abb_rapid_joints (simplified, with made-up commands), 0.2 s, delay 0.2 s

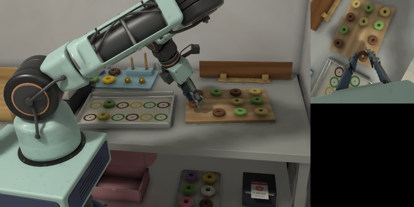R joints 74 63 68 121 -108 57 -82, 509 -233 70, 35 -31 -89, -68 -74 -1, 38. Torso joints 385. Camera -559 -437 664, 83 27 -49, 26 -96 -8
MoveAbsJ [74.0,62.8,67.9,120.9,-107.7,57.4,-82.4], v10, fine, tool0;
g_MoveTo 37.7;
Set_torso [385.2];

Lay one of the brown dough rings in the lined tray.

MoveAbsJ [61.9,62.5,70.4,123.3,-105.6,65.5,-70.5], v300, fine, tool0;
g_MoveTo 37.0;
Set_torso [386.3];
